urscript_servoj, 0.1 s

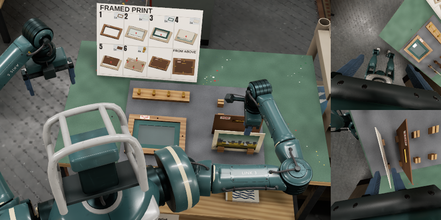R joints 82 117 -79 111 -84 92 110, 224 -563 167, 1 2 -100, 90 -44 0, 30. L joints 123 12 -79 72 -62 115 -110, 415 29 441, 0 0 -100, 0 -100 0, 110. Torso joints 427. Base. Camera -490 67 1484, 54 -24 -80, -38 -93 2
servoj([1.4308, 2.0497, -1.3834, 1.9311, -1.4709, 1.5994, 1.9182]) # right
rq_move(186) # right
servoj([2.1482, 0.2056, -1.3758, 1.2524, -1.0849, 2.0097, -1.9271]) # left
rq_move(0) # left
set_torso([0.427])
set_base([0.000, 0.000, 0.0000])

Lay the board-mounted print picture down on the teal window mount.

servoj([1.4271, 2.0482, -1.3812, 1.9319, -1.4751, 1.6036, 1.9180]) # right
set_base([0.000, 0.000, -0.0001])
